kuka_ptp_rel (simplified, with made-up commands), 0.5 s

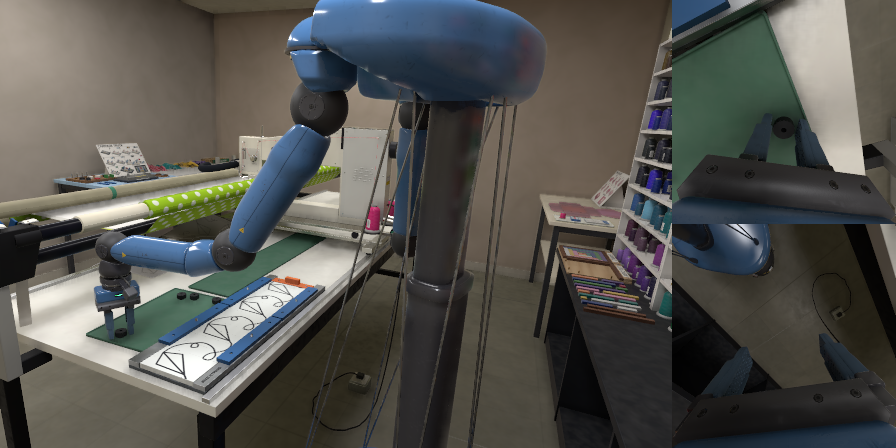R joints 70 -7 117 0 -111 31, 184 -501 930, 0 0 -100, 98 -18 0, 94. L joints 25 24 67 0 -91 -41, 535 428 871, 0 0 -100, 28 96 0, 34. Torso joints 777. Base. Camera -458 856 1422, 58 -77 -25, -79 -61 5

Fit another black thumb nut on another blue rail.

L: PTP_REL {A1 0.00, A2 0.06, A3 -0.25, A4 0.00, A5 0.18, A6 0.02}
L: GRIP(17.4)
